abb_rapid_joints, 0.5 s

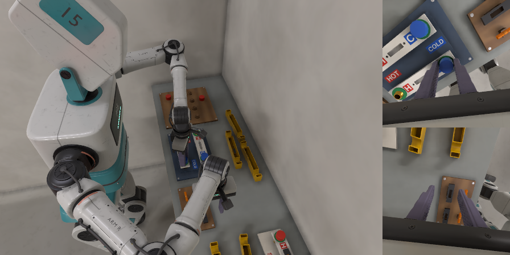R joints 89 50 -95 111 -92 85 -36, 428 -217 108, 0 0 -100, -99 -12 0, 53. L joints 91 23 -107 115 -97 74 -107, 351 52 55, 0 -1 -100, -34 -94 1, 34. Torso joints 384. Base. Camera 325 -643 991, 6 68 -73, 99 -10 -2
T_ROB_R: MoveAbsJ [89.0,50.4,-94.6,110.7,-92.5,85.2,-36.4], vmax, fine, tool0;
T_ROB_R: g_MoveTo 53.1;
T_ROB_L: MoveAbsJ [90.8,22.6,-107.3,114.5,-96.8,73.9,-107.4], vmax, fine, tool0;
T_ROB_L: g_MoveTo 33.9;
Set_torso [384.0];
Set_base [0.0,0.0,0.0];

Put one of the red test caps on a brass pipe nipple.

T_ROB_R: MoveAbsJ [88.8,50.4,-94.8,110.7,-92.7,84.9,-36.3], vmax, fine, tool0;
T_ROB_L: MoveAbsJ [92.4,22.1,-107.3,114.7,-95.2,74.2,-108.0], vmax, fine, tool0;
T_ROB_L: g_MoveTo 41.5;
Set_torso [386.3];
